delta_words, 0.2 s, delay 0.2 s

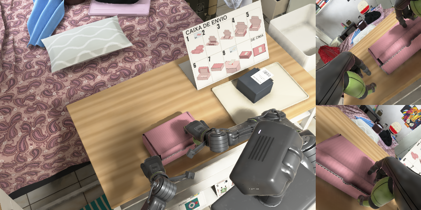R 71 1254 722, -8 98 17, -51 -19 84, 37, tips 15 11 124, 16 83 125, 7 43 74, -9 40 66, -21 39 60. L -72 1243 582, -7 97 23, 33 24 -91, 10, tips 16 -29 124, 15 -65 125, 6 -44 74, -10 -40 66, -21 -39 59. Base. Camera 1347, -4 81 58, 100 5 0

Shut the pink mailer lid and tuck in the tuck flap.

R left 5 down 13 near 4 tipaway 6 cw 1 tipleft 3 open 1t500500500i500500500m500500500r500500500l500500500 L right 0t500500500i500500500m500500500r500500500l500500499 B500500500
